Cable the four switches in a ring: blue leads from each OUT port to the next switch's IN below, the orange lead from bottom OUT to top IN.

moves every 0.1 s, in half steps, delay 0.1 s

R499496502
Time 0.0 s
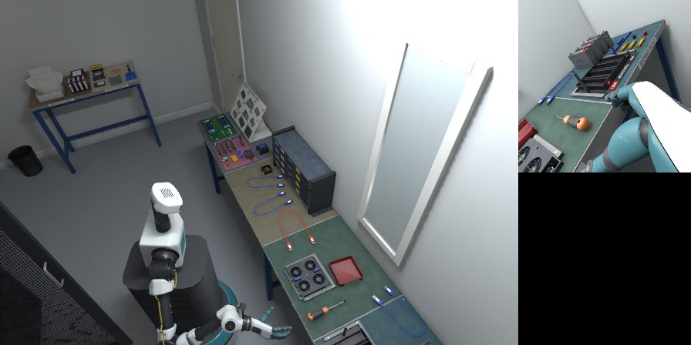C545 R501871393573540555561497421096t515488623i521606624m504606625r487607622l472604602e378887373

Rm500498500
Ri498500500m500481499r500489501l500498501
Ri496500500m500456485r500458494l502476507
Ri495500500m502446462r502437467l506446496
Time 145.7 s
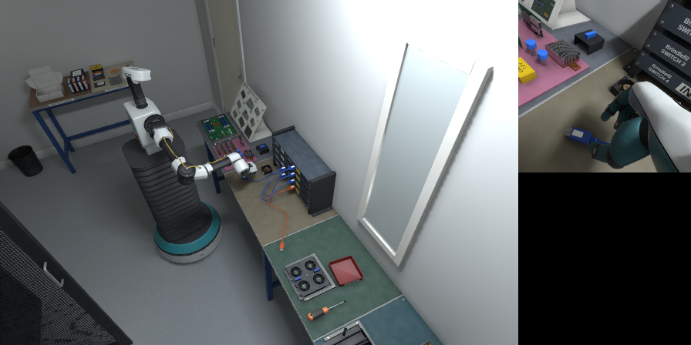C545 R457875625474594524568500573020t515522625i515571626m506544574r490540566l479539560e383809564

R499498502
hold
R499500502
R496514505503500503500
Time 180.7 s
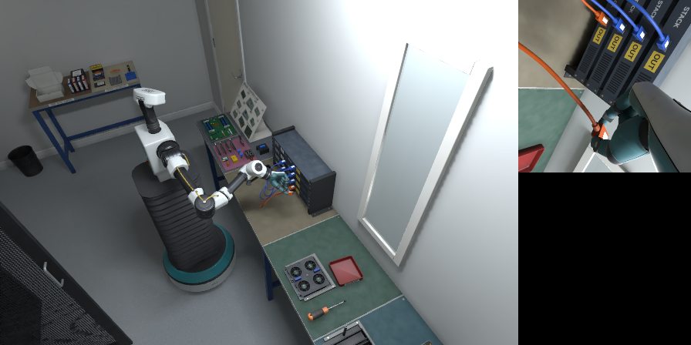C545 R516828543566549443538544582007t515530625i515560626m507545563r489543556l478542551e417804501

R457476603508460512500
R457480603511460512500
R458486605514458512500
R458492605515458510500
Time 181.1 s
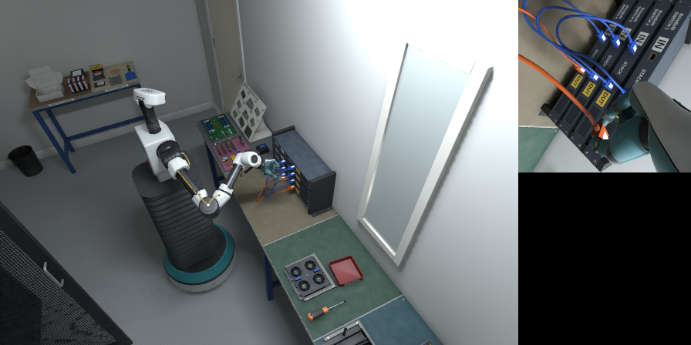C545 R508824562574557464512541590007t515530625i515560626m507545563r489543556l478542551e420814508

R460496603519460512500
R465500597529468518500t501516495i503483494
R473502591538476523500t501518494i503481493
R480510592541480526500t502519494i504480493
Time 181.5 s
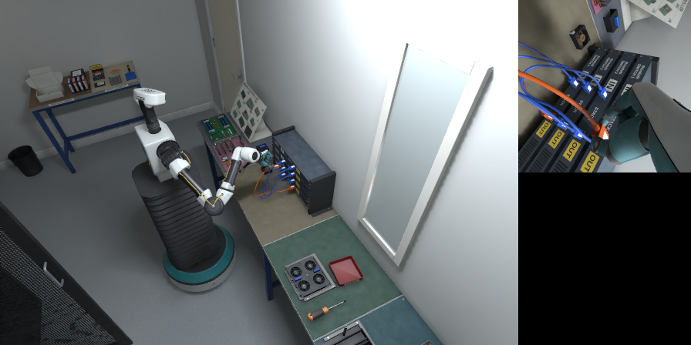C545 R499824587573569498480523595008t515530625i515560626m507545563r489543556l478542551e424824518

R490518596537480525500t502519494
R509524593526480515500t501514496i502485495
R525528583517482507500t501509498i499489497
R535522560509488502500t502510498
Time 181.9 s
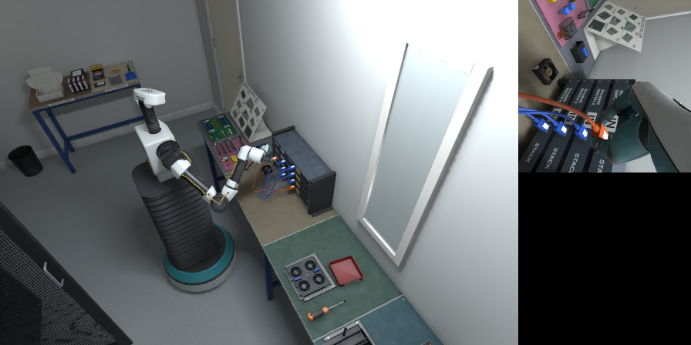C545 R499829607560576526464497593008t514530624i516560627m507545563r489543556l478542551e427835534

R535510533503494500500t503511497i502488496
R519500512t502514496i502487495
R504498501500500497500t502512497i502489496
R497496497t501511497i501490497
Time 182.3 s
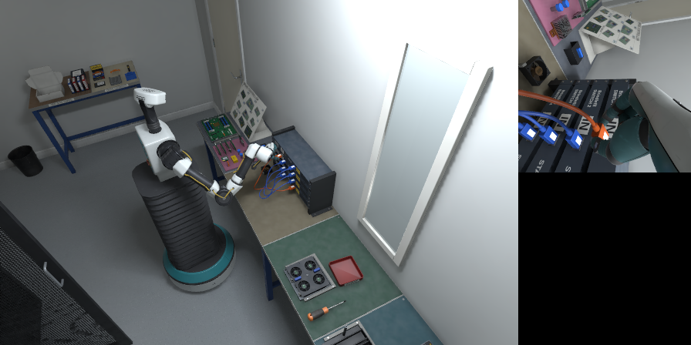C545 R505832614559575530460494592008t515529625i515560626m507545563r489543556l478542551e431839549

hold
Rm500500501r500500501
Ri502489497
R502496504496500505500
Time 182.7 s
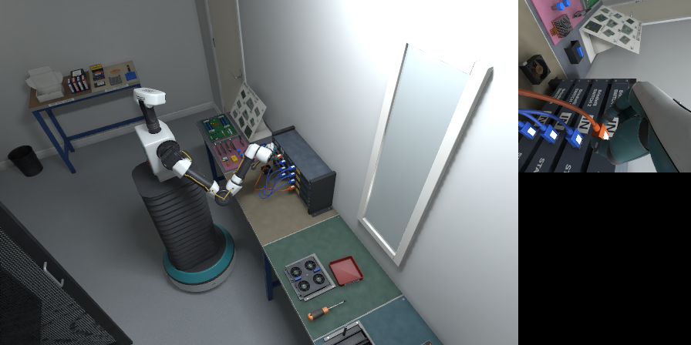C545 R505832614559575530460494592008t515530624i515561626m507545563r489543556l478542551e430839548

R509496508489500509500
R515496510488500511500
R515496510492500506500t502511497i501488496
R513494509496500505500t502510498i501489497
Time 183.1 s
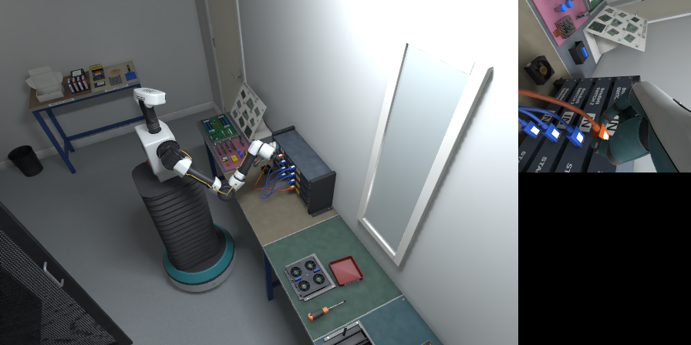C545 R508832615555580526461498592008t515530624i516561627m507545564r490543557l478542551e433838556

R508494507499500502500
R505496504
Rt500512497i502487496
Rt500514496i502485495r500500499
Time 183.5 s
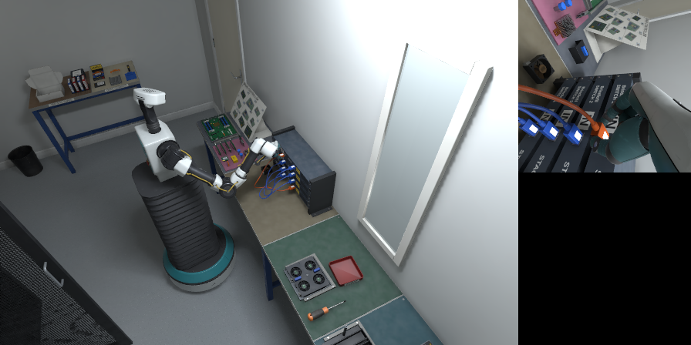C545 R510832616553581525460498592008t516530625i515561627m507545564r490543557l478542551e435836560

Rt501516495i503484494m500500499
Rt501517495i503482494
Rt501519494i503481493
R500496503i503480493
hold
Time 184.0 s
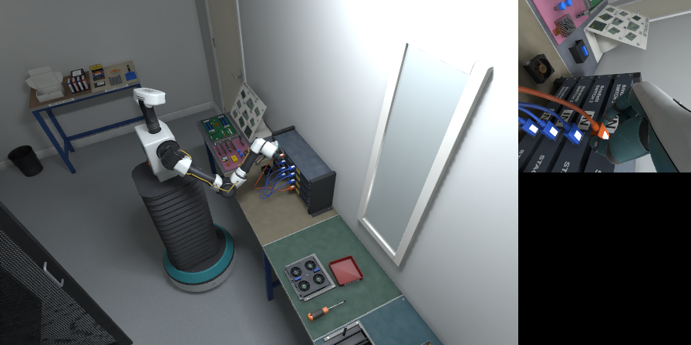C545 R510832616554581525460498592007t516530625i515560626m507545563r490543556l478542551e435836560

Rt500519494
hold
R503496503t501523492i504477491
R512496505t502533486i506467484m500500501
R522496509t503535484i507465482
